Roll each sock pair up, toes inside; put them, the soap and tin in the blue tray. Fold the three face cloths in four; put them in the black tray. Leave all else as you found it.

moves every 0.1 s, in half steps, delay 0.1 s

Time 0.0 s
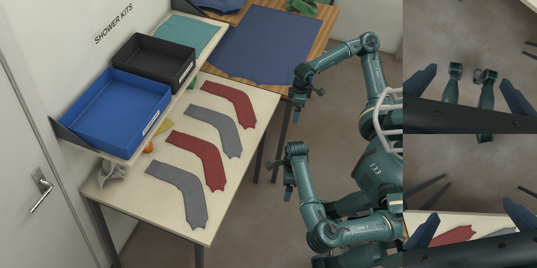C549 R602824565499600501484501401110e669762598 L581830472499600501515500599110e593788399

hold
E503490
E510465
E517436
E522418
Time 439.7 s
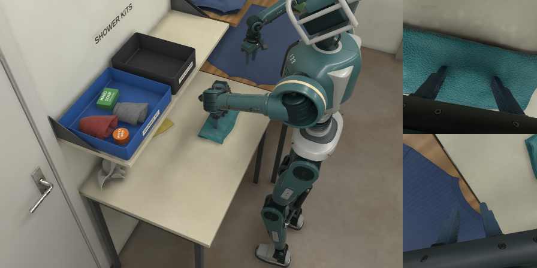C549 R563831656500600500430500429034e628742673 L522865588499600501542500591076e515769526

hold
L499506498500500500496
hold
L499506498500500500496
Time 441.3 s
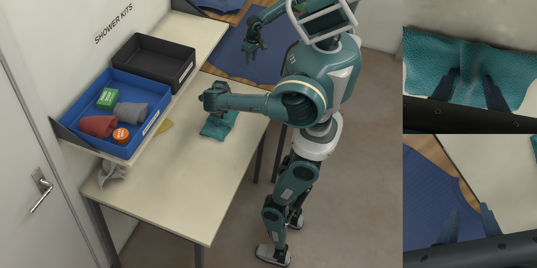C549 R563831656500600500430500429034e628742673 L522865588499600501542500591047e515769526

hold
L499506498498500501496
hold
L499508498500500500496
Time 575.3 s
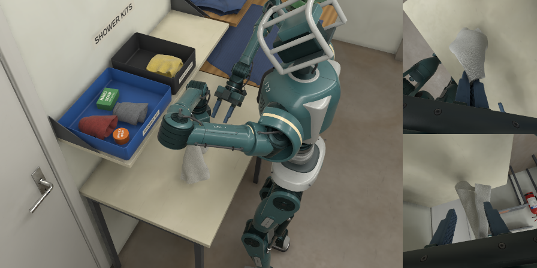C549 R519817546458567439582500443048e580747636 L499796511500600500461500592003e485715442

hold
hold
hold
hold
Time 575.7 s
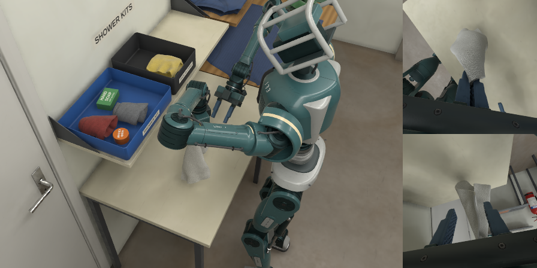C549 R519817546458567439582500443048e580747636 L499796511500600500461500592003e485715442

hold
hold
hold
hold
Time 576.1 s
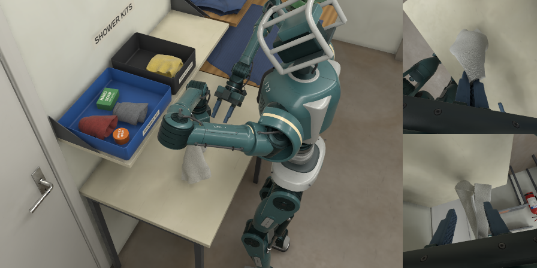C549 R519817546458567439582500443048e580747636 L499796511500600500461500592003e485715442

hold
hold
hold
hold
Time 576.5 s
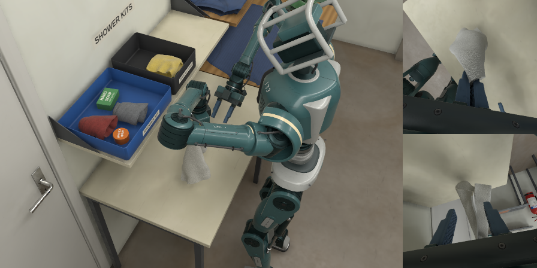C549 R519817546458567439582500443048e580747636 L499796511500600500461500592003e485715442

hold
hold
hold
hold
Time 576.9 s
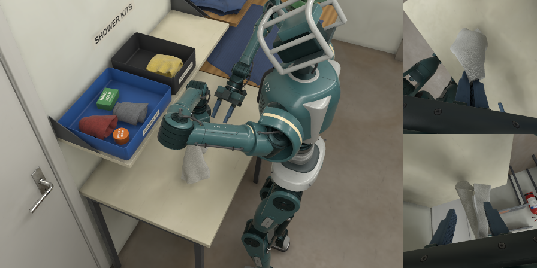C549 R519817546458567439582500443048e580747636 L499796511500600500461500592003e485715442

hold
hold
hold
hold
R496504491500500500492
